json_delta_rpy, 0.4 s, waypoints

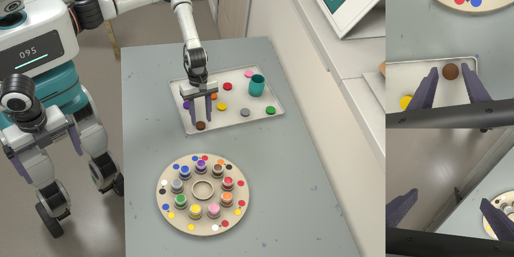R 466 -100 313, 0 0 -100, 0 100 0, 128. L 414 437 52, 20 -6 -98, -31 -95 -1, 48. Camera 1108 -157 1123, -49 39 -78, 62 79 1

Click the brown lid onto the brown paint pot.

{"right": {"position": {"x": 0.1, "y": 0.0, "z": 0.0}, "rotation": {"roll": 0.0, "pitch": 0.0, "yaw": -0.1}}, "left": {"position": {"x": -4.3, "y": 1.5, "z": -28.6}, "rotation": {"roll": 0.0, "pitch": 0.3, "yaw": -0.1}}}
